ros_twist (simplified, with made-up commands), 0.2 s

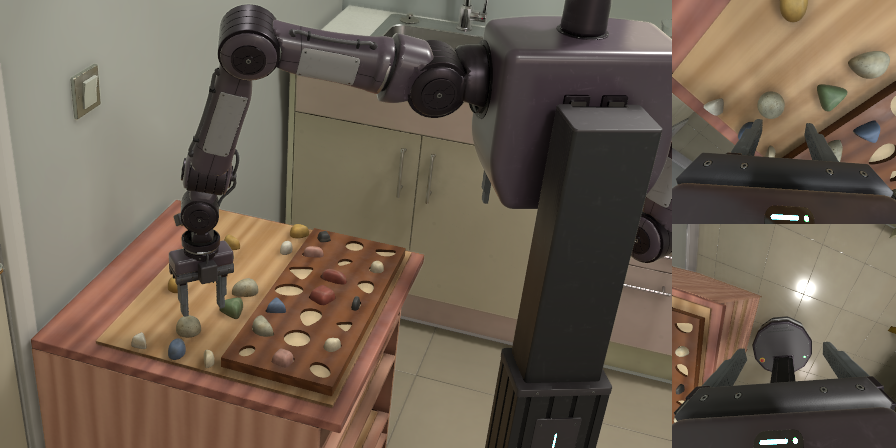R 373 -43 983, 0 0 -100, 0 -100 0, 110. L 146 608 875, 0 0 -100, 35 -94 0, 61. Base. Camera -1308 551 1915, 85 -11 -51, -10 -99 5

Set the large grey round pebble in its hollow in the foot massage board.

right_twist: {linear: {x: 0.000, y: 0.000, z: 0.000}, angular: {x: 0.00, y: 0.00, z: 0.00}}
right_gripper: {position: 0.110}
left_twist: {linear: {x: 0.024, y: 0.104, z: -0.033}, angular: {x: -0.03, y: 0.01, z: -0.09}}
left_gripper: {position: 0.061}
cmd_vel: {linear: {x: 0.000, y: 0.000}, angular: {z: 0.00}}
